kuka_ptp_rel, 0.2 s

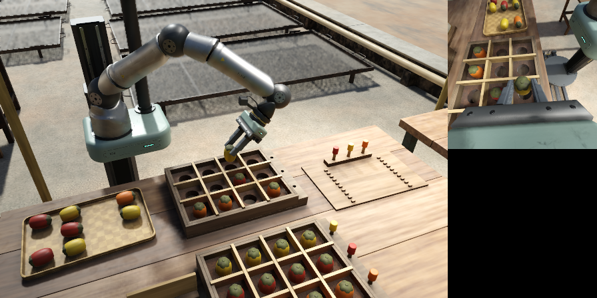R joints -50 48 2 72 -27 98 148, 440 340 117, -1 -70 -71, -100 2 0, 36. Torso joints 467. Base. Camera 1307 -20 802, -75 29 -59, 37 93 -1

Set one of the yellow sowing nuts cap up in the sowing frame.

PTP_REL {A1 -0.39, A2 0.76, A3 -0.06, A4 -0.98, A5 0.17, A6 0.64, A7 0.34}
GRIP(30.3)
